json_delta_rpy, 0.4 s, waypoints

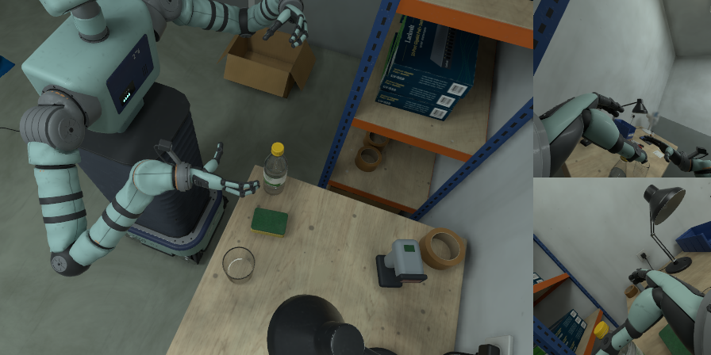R 471 -148 258, 48 88 -5, 88 -48 2, 81, tips 13 -26 93, 17 107 92, 3 108 93. L 450 148 362, -22 -96 -19, -89 28 -37, 70, tips 13 1 106, 18 -81 106, 4 -83 105. Camera 656 -521 954, -15 45 -88, 93 36 3

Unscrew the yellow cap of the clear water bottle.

{"right": {"position": {"x": 3.3, "y": 3.7, "z": -68.6}, "rotation": {"roll": 0.7, "pitch": 0.9, "yaw": 0.9}, "thumb": {"thumb_x": 0.5, "thumb_y": 9.8, "thumb_z": 5.7}, "index": {"index_x": 0.0, "index_y": -8.2, "index_z": 5.1}, "middle": {"middle_x": 0.0, "middle_y": -5.1, "middle_z": 3.4}}, "left": {"position": {"x": 4.1, "y": -25.8, "z": -1.4}, "rotation": {"roll": 7.3, "pitch": -12.8, "yaw": -9.5}, "grip": 0.86, "thumb": {"thumb_x": 0.0, "thumb_y": 0.0, "thumb_z": -0.4}, "index": {"index_x": -0.1, "index_y": 1.6, "index_z": 0.0}, "middle": {"middle_x": 0.0, "middle_y": 2.0, "middle_z": 0.0}}}
